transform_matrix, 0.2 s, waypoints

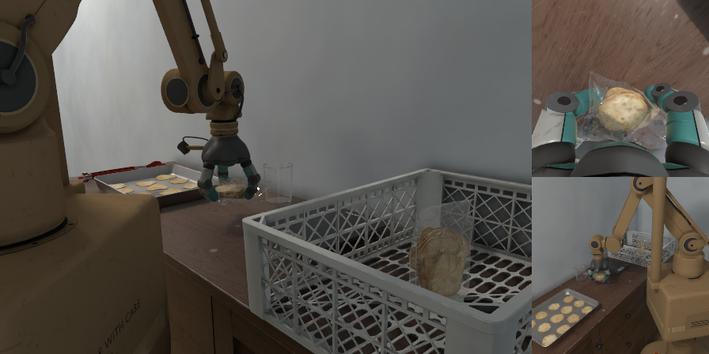R 214 451 66, 0 0 -100, 64 77 0, 66, tips 0 -37 119, 39 23 120, -41 24 120. Camera 407 -448 308, -12 97 -23, 99 11 -3
matrix: -0.771 0.637 0.002 0.214 0.637 0.771 -0.001 0.451 -0.002 0.001 -1.000 0.066; gripper: 0.066; thumb: 0.000 -0.037 0.119; index: 0.039 0.023 0.120; middle: -0.041 0.024 0.120

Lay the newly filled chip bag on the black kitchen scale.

matrix: -0.772 0.636 0.003 0.213 0.636 0.772 0.001 0.452 -0.002 0.003 -1.000 0.095; gripper: 0.052; thumb: 0.000 -0.032 0.117; index: 0.028 0.016 0.116; middle: -0.028 0.016 0.117
